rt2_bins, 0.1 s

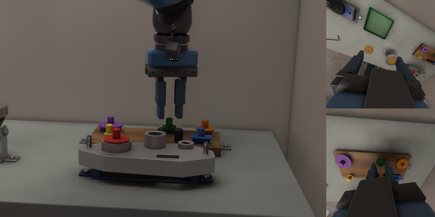R 488 -510 62, 0 0 -100, 0 -100 0, 25. L 531 -68 272, 0 0 -100, 0 -100 0, 94. Camera -465 -317 293, 96 -18 -23, -18 -98 3

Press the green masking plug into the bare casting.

0 128 128 123 128 128 128 254 128 128 128 128 128 128 0
